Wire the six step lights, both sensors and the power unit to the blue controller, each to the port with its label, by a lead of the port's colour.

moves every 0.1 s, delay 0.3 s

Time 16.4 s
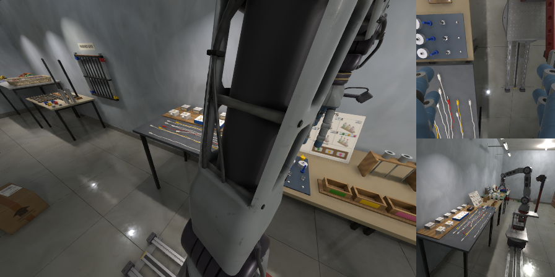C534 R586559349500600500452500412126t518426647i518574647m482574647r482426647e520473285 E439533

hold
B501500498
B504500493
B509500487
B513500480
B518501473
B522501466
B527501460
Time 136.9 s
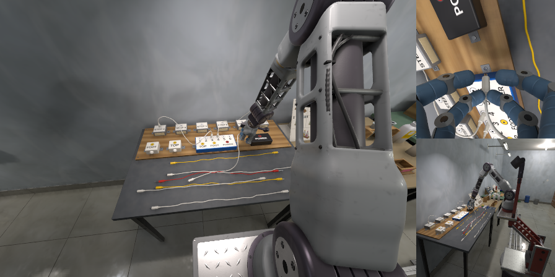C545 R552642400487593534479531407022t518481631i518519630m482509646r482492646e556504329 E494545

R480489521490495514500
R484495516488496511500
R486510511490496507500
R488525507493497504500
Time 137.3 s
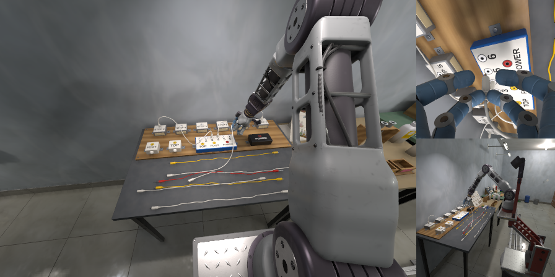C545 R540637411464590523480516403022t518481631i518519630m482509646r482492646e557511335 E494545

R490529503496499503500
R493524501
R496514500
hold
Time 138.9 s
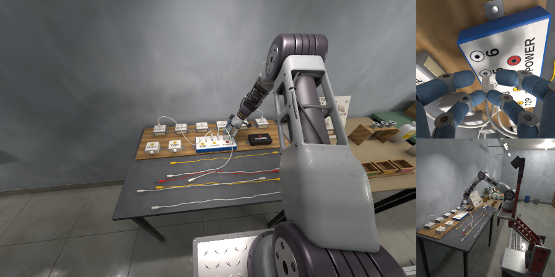C545 R532652415457590507484500401022t518481631i518519630m482509646r482492646e555527345 E494545

R500510500
R500511499499500499500
R500511499
R500513499r500511495
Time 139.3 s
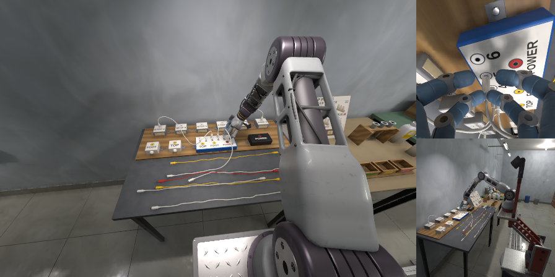C545 R532654415457590507484500401022t518481631i518519630m482509645r482492645e556529346 E494545

R500515499r500511495
R500515498
R500513498
R500506498
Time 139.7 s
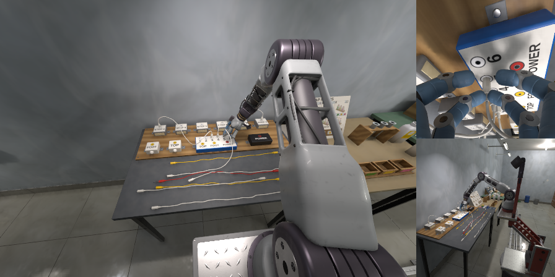C545 R532655415456590507484500401022t518481631i518519630m482510645r482493644e556530347 E494545

R500498498
R500497499
hold
Rr500513494
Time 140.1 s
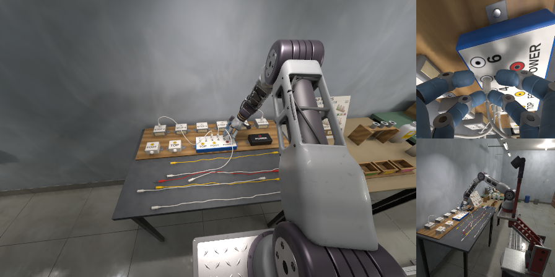C545 R532655415456590506484499401022t518481631i518519630m482509645r482492644e556529346 E494545

hold
hold
hold
Rm500508500r500492500
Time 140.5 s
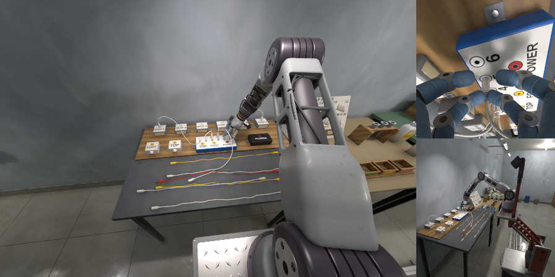C545 R532654414458590506484499401022t518481631i518519630m482508645r482491645e556529346 E494545

Rm500511499r500489499
Rm500510498r500490498
Rm500505500r500495500
Rm500498502r500502502
Rm500496502r500504503
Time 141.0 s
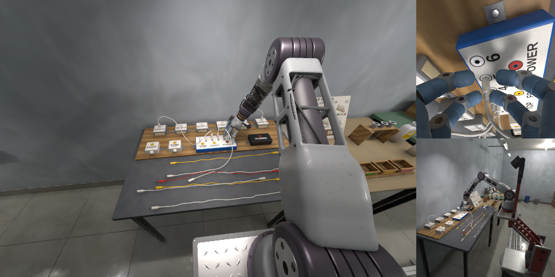C545 R532654415458590506484499401022t518481631i518519630m482516644r482484644e555529346 E494545

hold
Rm500497501r500503501
hold
hold
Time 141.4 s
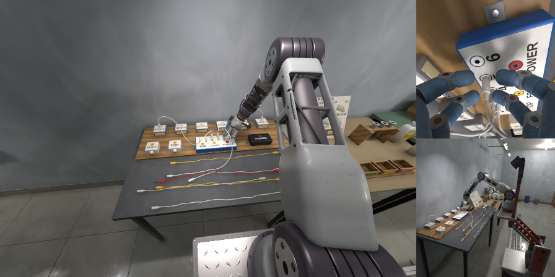C545 R532654415458590506484499401022t518481631i518519630m482515646r482485646e555529346 E494545

hold
hold
R504490499
R508479499
R511469499501499501500
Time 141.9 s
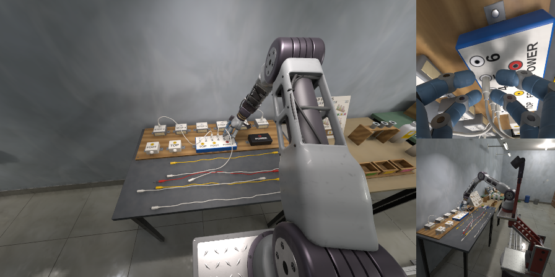C545 R532654415458590506484499401022t518481631i518519630m482513647r482487647e555529346 E494545

R512464499
R509465497
R503473496498501501500
R492480490495505502500
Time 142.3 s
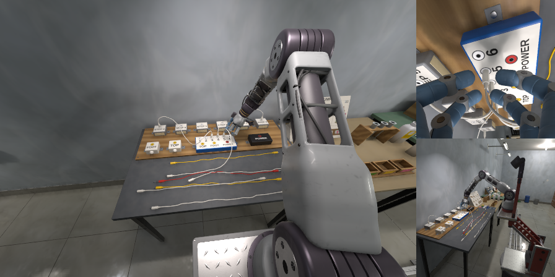C545 R536644414457590507485500401022t518481631i518519630m482513647r482487647e558521341 E494545

R481485484492508504500
R472494478489510506500
R469502475487512506500
R467505473487512506500
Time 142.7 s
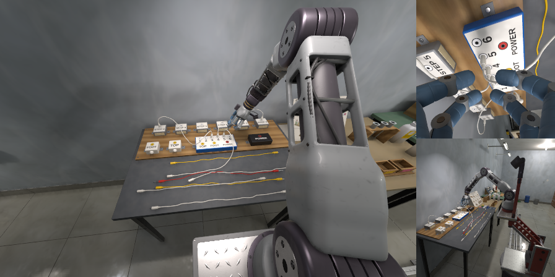C545 R535633411455589505480495402022t518481631i518519630m482513647r482487647e557514337 E494545

R468504473487512505500
R470504474486512505500
R471504475486512505500
R473505477487512504500
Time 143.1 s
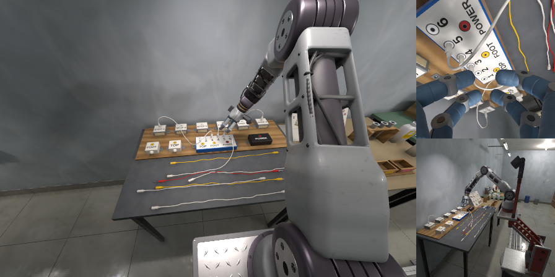C545 R522633399448585497464475410022t518481631i518519630m482513647r482487647e552511335 E494545

R475504478487512503500
R476504480486512503500
R477504481486512504500
R479504482486512503500
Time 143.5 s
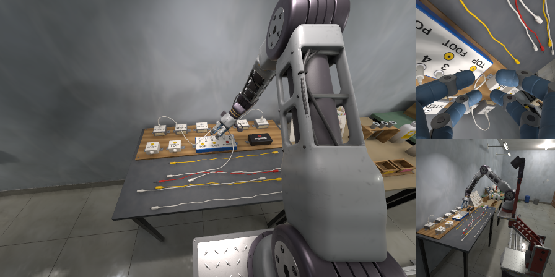C545 R509635389442581490451456425022t518481631i518519630m482513647r482487647e547511335 E494545

R479504483486512502500
R480504485487512502500
R481504485487512502500
R482504486486513502500
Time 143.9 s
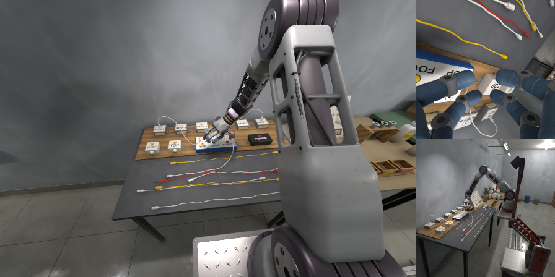C545 R499636380436576485441440446022t518481631i518519630m482513647r482487647e543511336 E494545

R483505486486513502500
R483504487486512502500
R483504487486512501500
R484505488486512501500
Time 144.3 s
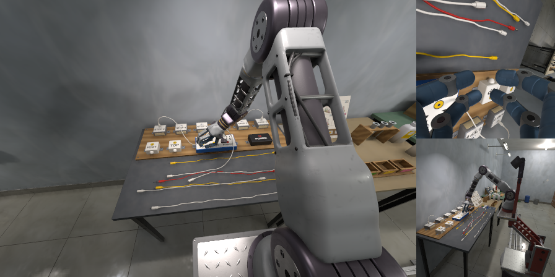C545 R491638374431570483435430472022t518481631i518519630m482513647r482487647e539513336 E494545

R485505489486512501500
R485504489486512500500
R485504490486512500500
R486505490486512501500
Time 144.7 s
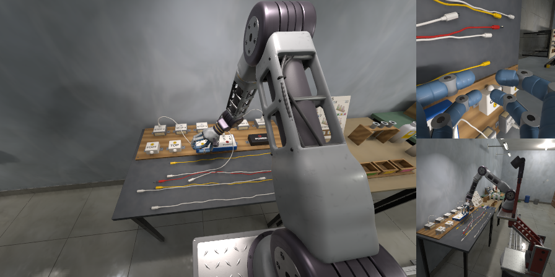C545 R483640368427565481433425500022t518481631i518519630m482513647r482487647e536515337 E494545

R487505490486512501500
R487504490486511500500
R487505491486511500500
R487505491485512500500
